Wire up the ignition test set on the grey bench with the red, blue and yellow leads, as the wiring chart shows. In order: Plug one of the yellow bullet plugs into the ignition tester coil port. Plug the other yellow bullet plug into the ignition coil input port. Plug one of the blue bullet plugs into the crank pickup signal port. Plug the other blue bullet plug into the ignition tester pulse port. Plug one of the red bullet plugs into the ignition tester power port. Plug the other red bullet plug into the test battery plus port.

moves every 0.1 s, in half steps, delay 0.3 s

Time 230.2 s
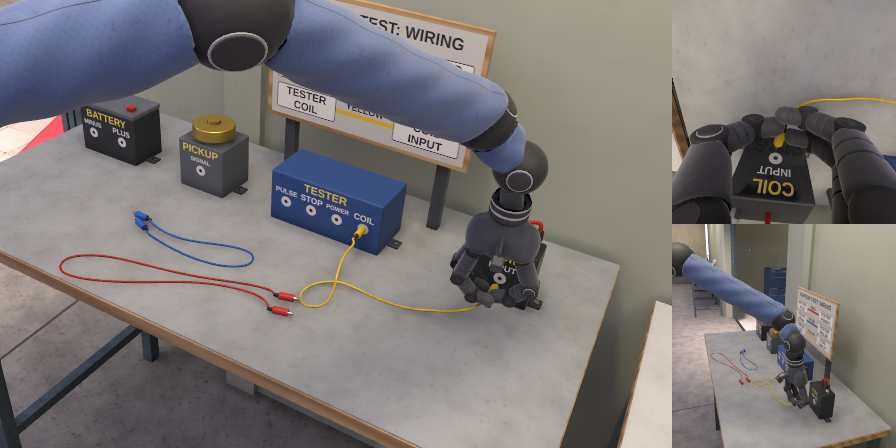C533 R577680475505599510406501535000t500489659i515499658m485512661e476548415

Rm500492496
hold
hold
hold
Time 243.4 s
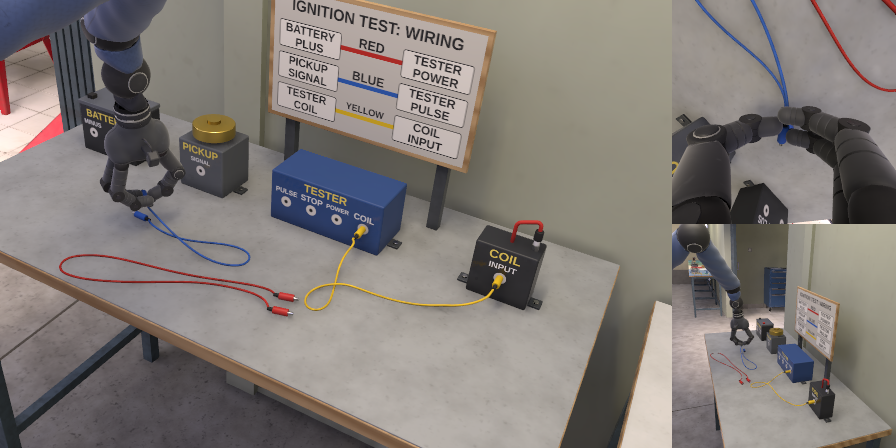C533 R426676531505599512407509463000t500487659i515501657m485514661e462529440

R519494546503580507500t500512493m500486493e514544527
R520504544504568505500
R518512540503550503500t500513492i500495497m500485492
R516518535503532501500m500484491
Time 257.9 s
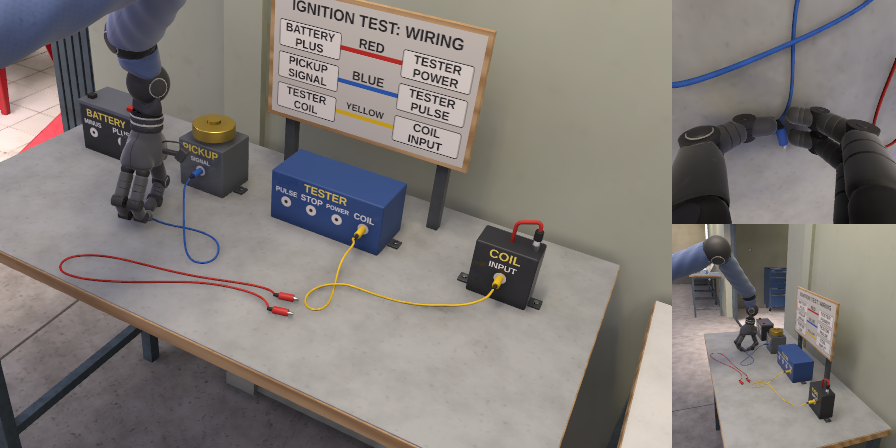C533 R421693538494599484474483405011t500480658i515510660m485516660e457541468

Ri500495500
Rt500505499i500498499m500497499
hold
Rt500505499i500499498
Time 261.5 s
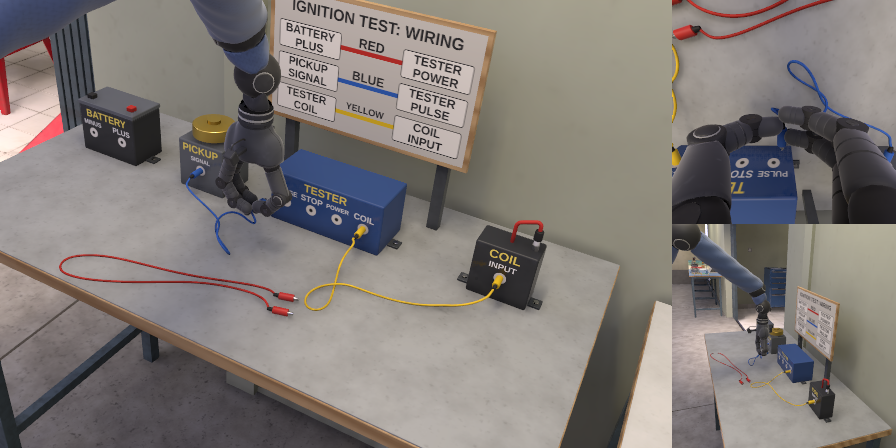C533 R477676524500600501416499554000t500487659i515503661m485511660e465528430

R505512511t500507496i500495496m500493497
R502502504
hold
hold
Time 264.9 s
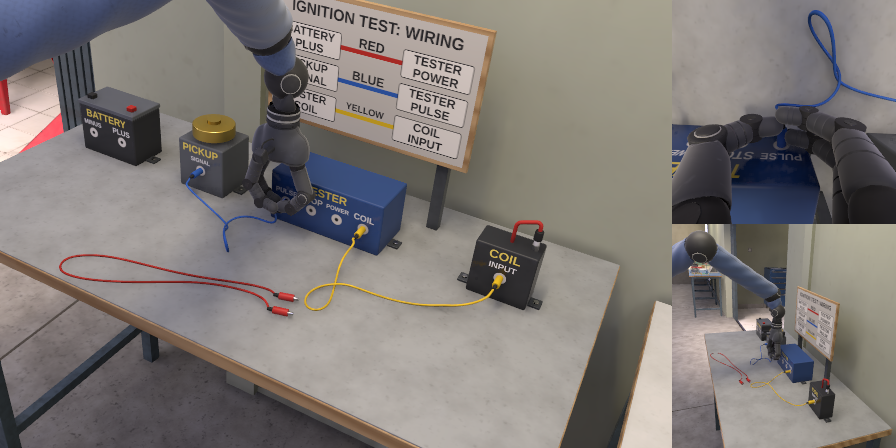C533 R485682535498600495412500547000t500487659i515500658m485512660e466538445

Rt500485501i500517501m500508499
Rt500494500i500517502m500504500
Rt500500499
Rt500503499
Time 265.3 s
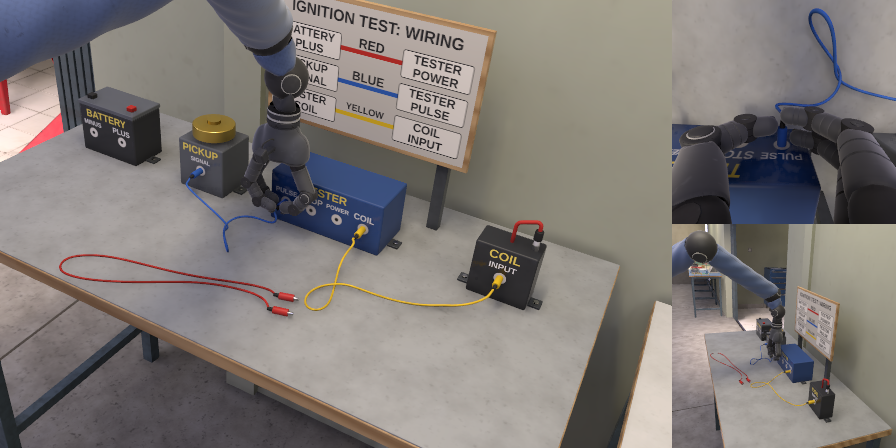C533 R486682536498600495412500547019t500475659i515511658m485522660e466538445

hold
hold
Ri500501500
hold
hold
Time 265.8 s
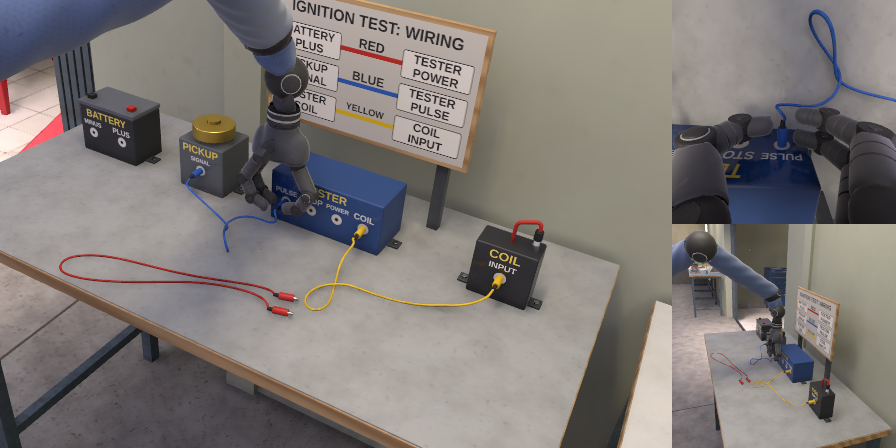C533 R486682535498600495412500547024t500476658i515522660m485522660e466538444

R492480482t500495500i500505500m500505500e496488495
R484466465500502500500
R482458449501510497500
R487462438501520497500t500499500
R499474424500538496500
R511488412499554494500
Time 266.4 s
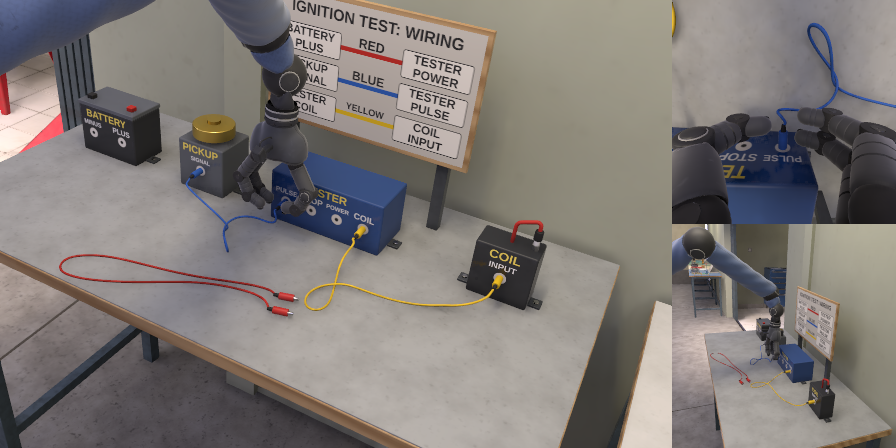C533 R484677531498600496413501549032t500472658i515526660m485526660e464531438

R518494402499566492500
R518496398498570490500
R516500403496568491500
R514506415494564492500e502498464
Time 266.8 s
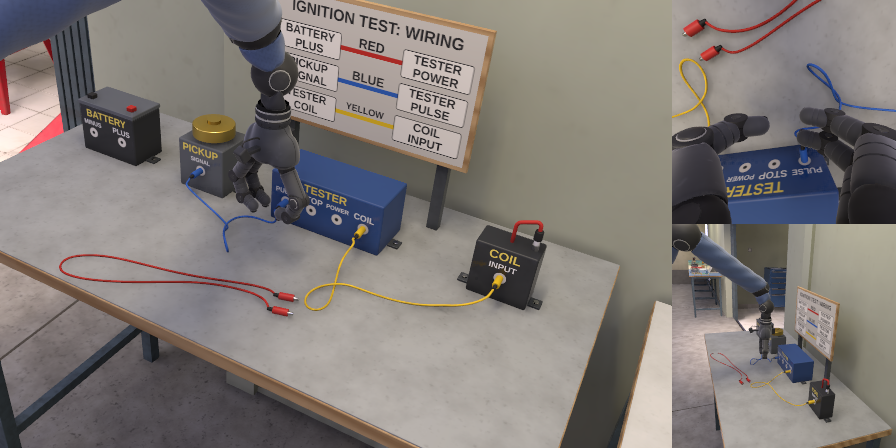C533 R484673516501600497428503570034t500471658i515527660m485527660e465527426

R510518434495554494500e504508485
R506528454495546494500
R504536465496540495500
R502540471494536496500
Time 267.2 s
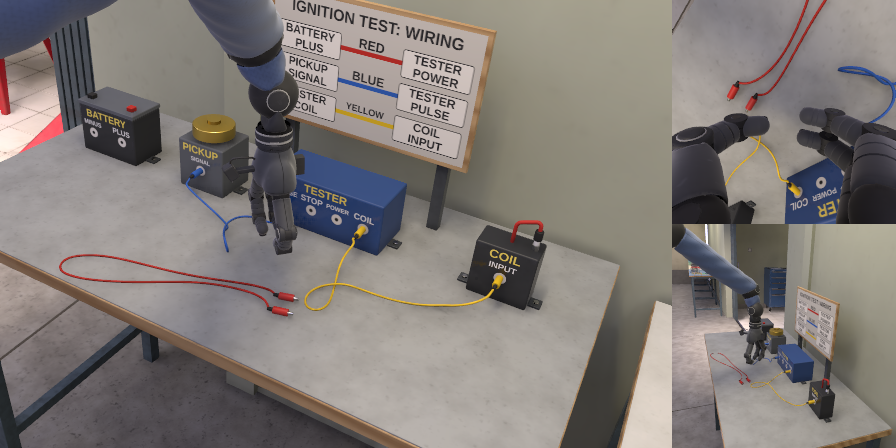C533 R488674496506600493472508596034t500471658i515527660m485527660e465524412

R500534476495530498500
R499524483497522497500
R498510490499512498500
R498502495
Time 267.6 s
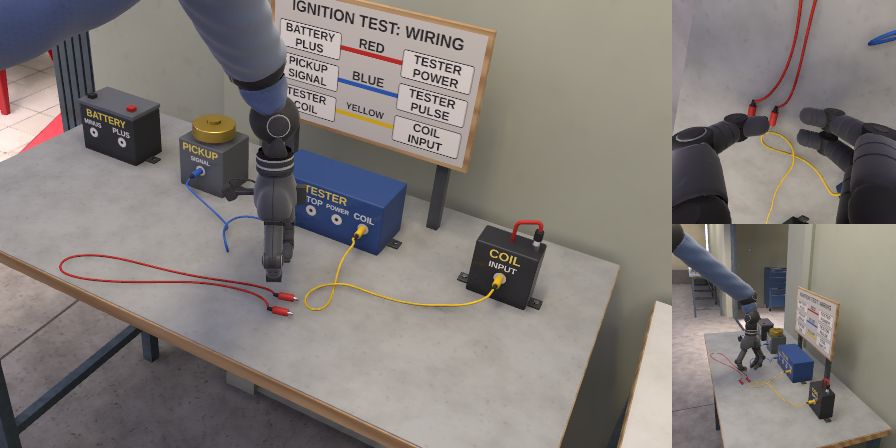C533 R489683487506599488506512599034t500471658i515527660m485527660e468529412

hold
R497498499500500500500
hold
hold
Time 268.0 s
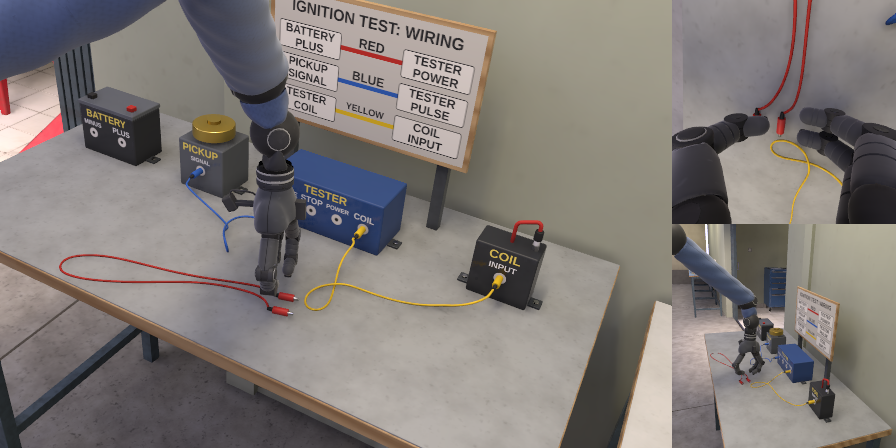C533 R489686485506599486514513598034t500471658i515527660m485527660e468531412

hold
hold
hold
R500498500
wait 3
R504508494499500503500t500506500i500495500m500495500
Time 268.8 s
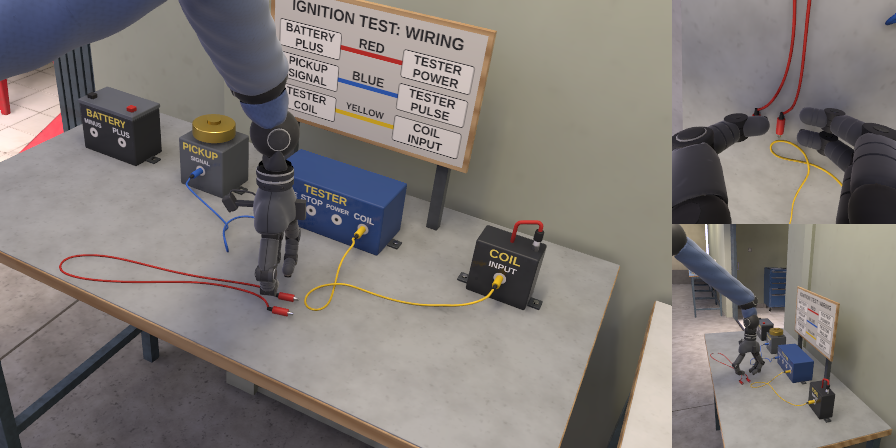C533 R489686485506599486514513598034t500471658i515527660m485527660e468531412

R508520488498500505500
R507522490498500505500i500495500m500495500
R502516495t500503500i500496500m500496500
R500512496
R498510496500500500500t500499500i500499500
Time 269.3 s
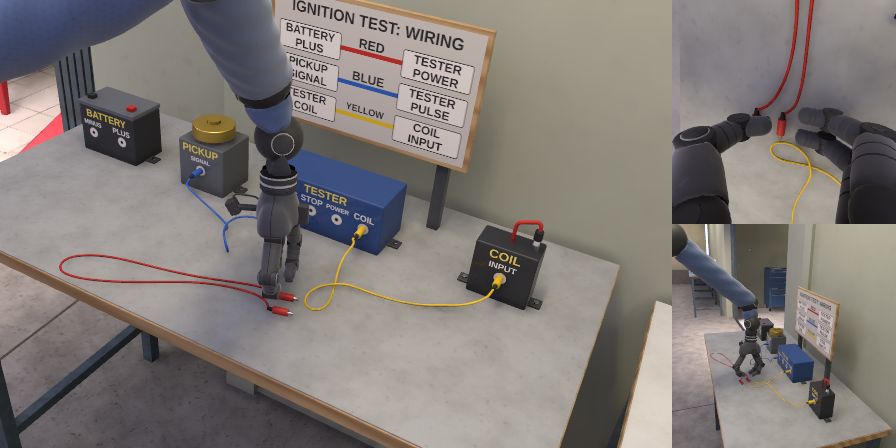C533 R490689484503599485514514598025t500476658i515523660m485523660e469533413

R497506499t500503498i500496499m500495498
Rt500500499i500499500m500499499
Rt500504498i500497499m500496498
Rt500500501i500501501m500500501
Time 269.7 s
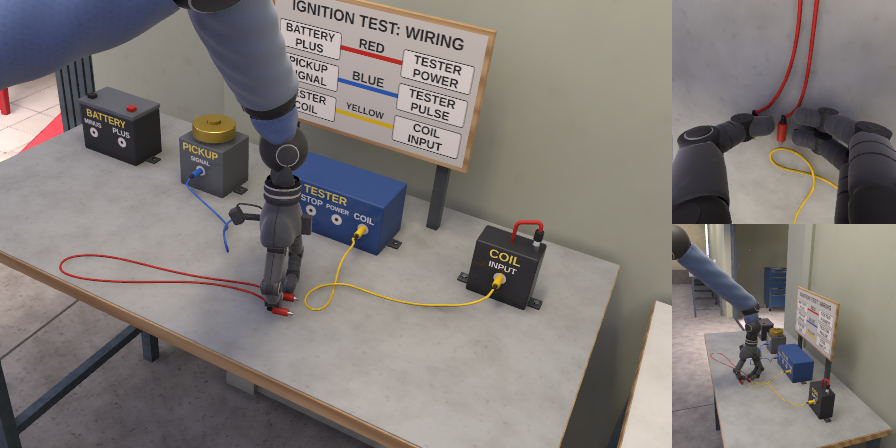C533 R491692484502599485514515598020t500477658i515520659m485520660e470534414

Rt500504499i500497500m500496499
Rt500503501i500497502m500497501
Rt500504501m500496501
Rt500498501i500497502m500496501
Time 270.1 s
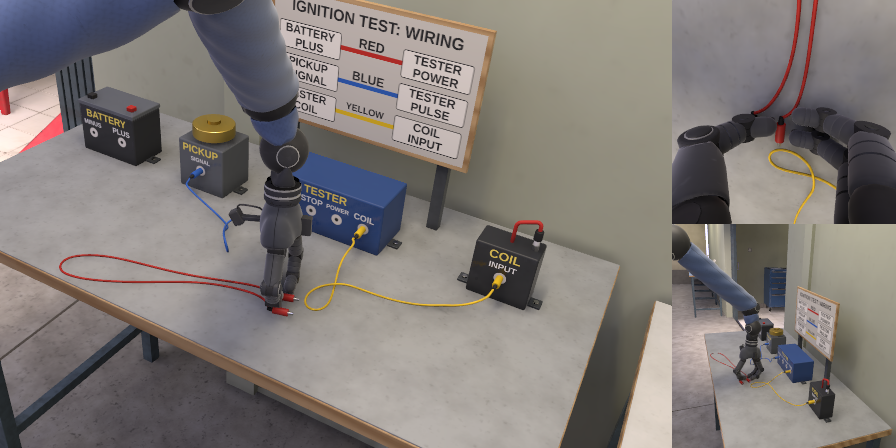C533 R491692484502599485514515598015t500480657i515518658m485517659e470535414

Ri500497501m500496500
Ri500496501m500495500
Ri500496501m500495500
Ri500496501m500495500
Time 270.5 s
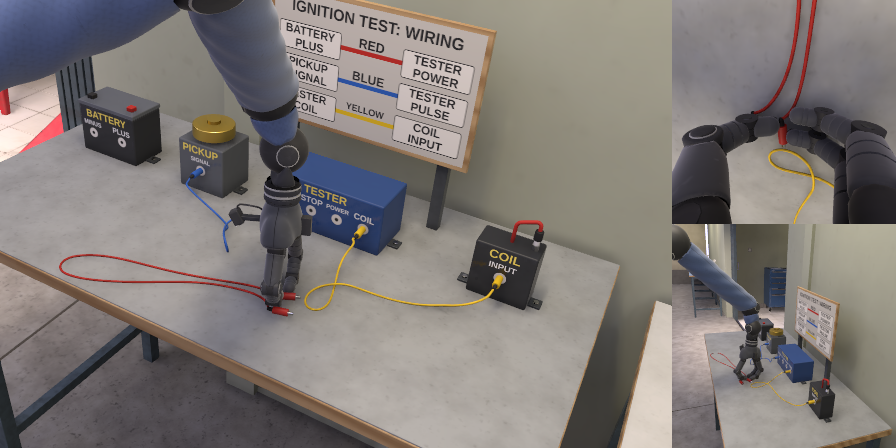C533 R491692484502599485514515598010t500482658i515515659m485513660e470535414

Ri500496501m500501500
Rt500501500i500496501
Rt500504499i500499500m500498499
Rt500510496i500496497m500492496
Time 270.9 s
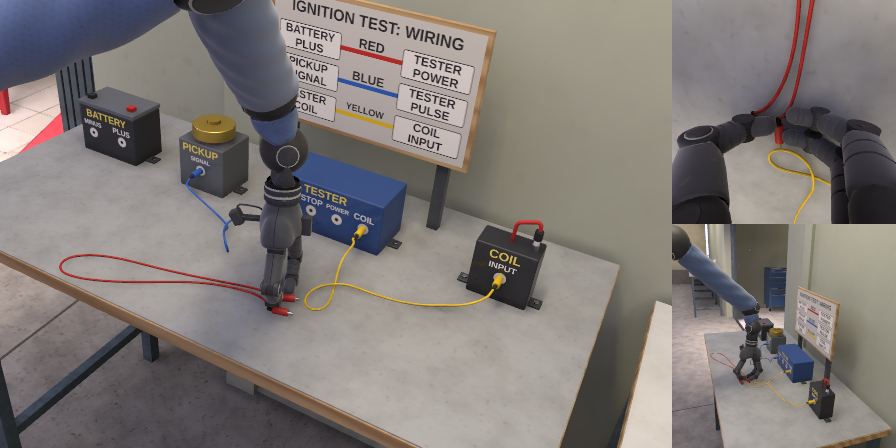C533 R491692484502599485514515598008t500479659i515511660m485508660e470535414

Rt500515493i500492495m500487494
Rt500517491i500490494m500486493
R499490498i500490495m500486493
R499482498t500516491i500493497m500485493
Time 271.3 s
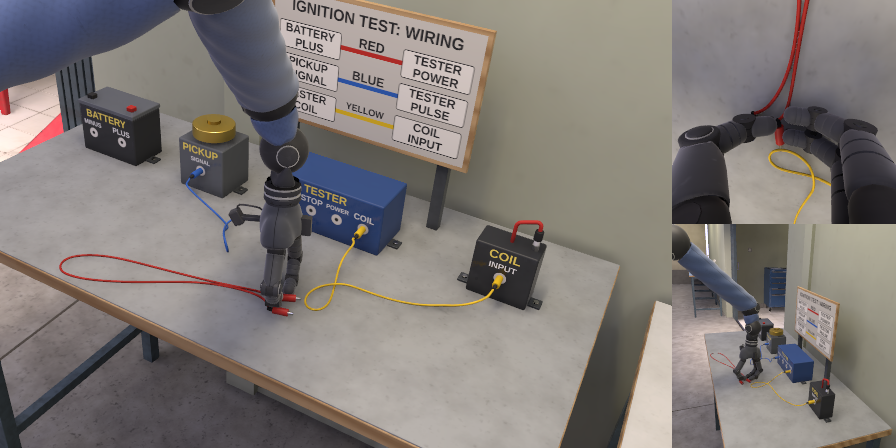C533 R491692484502599485514515598005t500481659i515509659m485508660e470535414

R497472499t500515490m500484492
R497464497
R498458496
R499456498
